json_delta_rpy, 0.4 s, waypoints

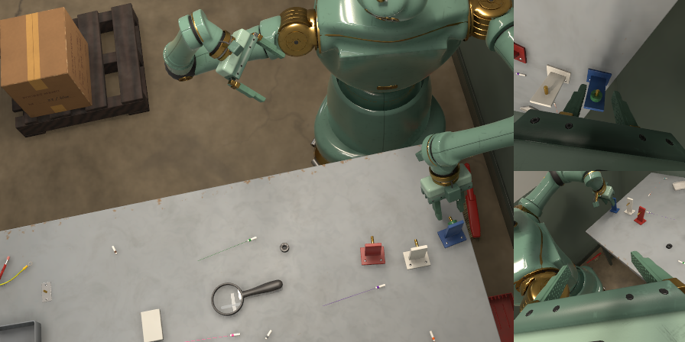R 314 -306 319, 29 72 -63, 90 -43 -8, 110. L 602 105 88, 40 13 -91, -32 95 0, 46. Base. Camera 1165 -165 1818, -37 -11 -92, 2 99 -13

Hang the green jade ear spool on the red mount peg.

{"right": {"position": {"x": 0.0, "y": 0.1, "z": -0.1}}, "left": {"position": {"x": 6.0, "y": 1.8, "z": -4.0}, "grip": 0.35}, "base": {"forward": 0.1, "left": 0.0, "turn_left": -0.1}}
